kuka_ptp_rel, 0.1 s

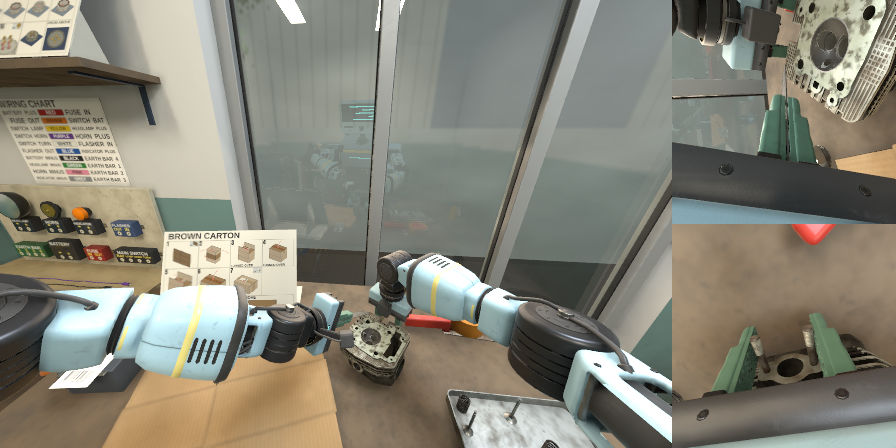R joints 104 20 -86 48 82 -81 -105, 664 -221 39, 1 1 -100, -74 -68 -2, 47. L joints 124 13 -119 92 21 -23 -1, 612 -91 147, 57 -64 -50, -34 38 -86, 1. Torso joints 408. Base. Head -7 23. Camera 205 -12 570, 91 -12 -39, -13 -99 0

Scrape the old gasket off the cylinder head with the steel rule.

R: PTP_REL {A1 -0.05, A2 -0.05, A3 0.03, A4 -0.27, A5 0.05, A6 0.05, A7 -0.23}
R: GRIP(36.6)
L: PTP_REL {A1 -1.00, A2 0.71, A3 0.24, A4 0.79, A5 -1.43, A6 -0.60, A7 0.27}
L: GRIP(0.0)
